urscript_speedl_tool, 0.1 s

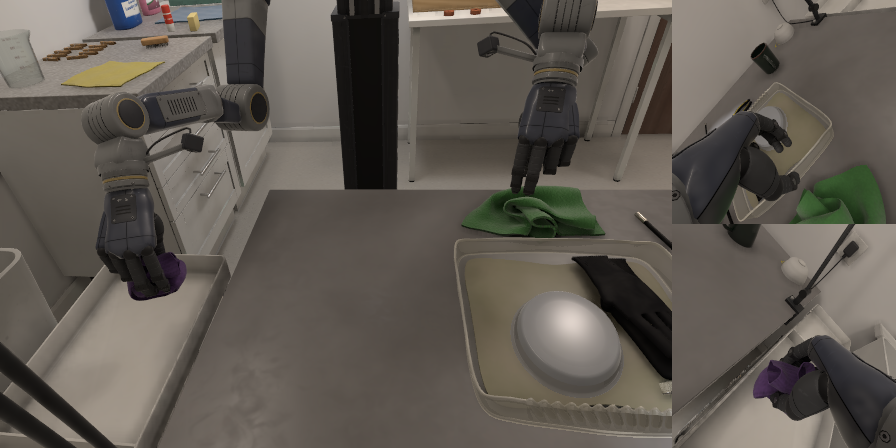R -297 438 477, 1 100 0, 15 0 -99, 19, tips 15 29 124, 24 63 126, 6 63 125, -10 40 65, -21 39 58. L 265 371 586, 0 100 0, 37 0 93, 36, tips 15 -22 124, 24 -72 125, 6 -72 126, -10 -41 66, -21 -39 59. Base. Camera 1267, -5 60 80, 100 8 0

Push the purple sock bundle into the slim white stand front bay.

speedl(in_tool([-0.136, 0.134, 0.086, 0.02, 0.00, 0.90]), a=5) # right
rq_move(204) # right
set_thumb([0.000, 0.000, 0.000]) # right
set_index([0.000, 0.000, 0.000]) # right
set_middle([0.000, 0.000, 0.000]) # right
set_ring([0.000, 0.000, 0.000]) # right
set_little([0.000, 0.000, 0.000]) # right
speedl(in_tool([-0.208, 0.081, -0.006, 0.00, 0.01, -0.12]), a=5) # left
rq_move(160) # left
set_thumb([0.000, 0.000, 0.000]) # left
set_index([0.000, 0.000, 0.000]) # left
set_middle([0.000, 0.000, 0.000]) # left
set_ring([0.000, 0.000, 0.000]) # left
set_little([0.000, 0.000, 0.000]) # left
set_base([0.000, 0.000, 0.00])
